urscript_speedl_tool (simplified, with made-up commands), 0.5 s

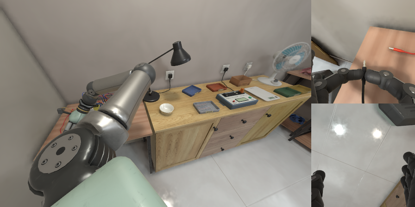R 481 556 -187, 0 100 0, -71 0 71, 126, tips 0 -75 145, 23 74 147, 0 74 147, -23 74 147. L -480 481 338, -51 64 -57, -56 26 79, 1, tips 0 12 129, 23 -84 142, 0 -7 131, -23 -80 145. Base. Head 45 38. Camera 551, 0 62 79, 100 0 0

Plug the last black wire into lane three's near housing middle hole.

right: speedl(in_tool([0.000, -0.001, 0.001, 0.00, 0.00, 0.00]), a=5)
right: rq_move(0)
right: set_thumb([0.000, 0.000, 0.000])
right: set_index([0.000, 0.000, 0.000])
right: set_middle([0.000, 0.000, 0.000])
right: set_ring([0.000, 0.000, 0.000])
left: speedl(in_tool([0.062, -0.027, -0.230, -0.32, 0.03, 1.37]), a=5)
left: rq_move(255)
left: set_thumb([0.000, -0.013, -0.009])
left: set_index([0.000, 0.009, 0.003])
left: set_middle([0.000, 0.018, -0.016])
left: set_ring([0.000, 0.002, 0.001])
set_base([0.000, 0.000, 0.000])
set_head([0.00, 0.00])
